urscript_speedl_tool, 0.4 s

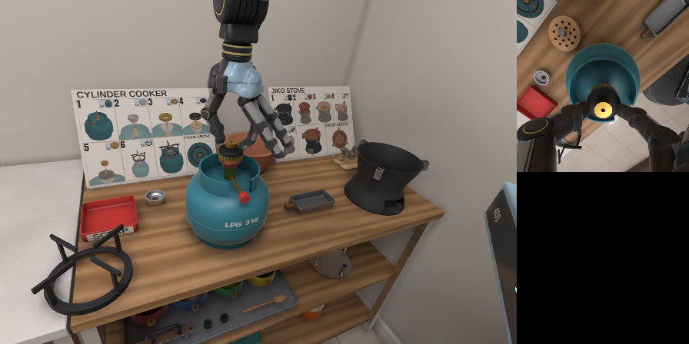R -32 280 597, 0 100 0, 92 0 -39, 36, tips 0 -30 176, 30 124 157, 0 29 178, -30 125 157. Camera 552, 6 52 85, 99 -11 0

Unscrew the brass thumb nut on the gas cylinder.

speedl(in_tool([-0.001, -0.001, 0.002, 0.00, 0.00, -0.07]), a=5)
rq_move(216)
set_thumb([0.000, 0.011, 0.000])
set_index([0.000, 0.000, 0.000])
set_middle([0.000, -0.015, 0.000])
set_ring([0.000, 0.000, 0.000])
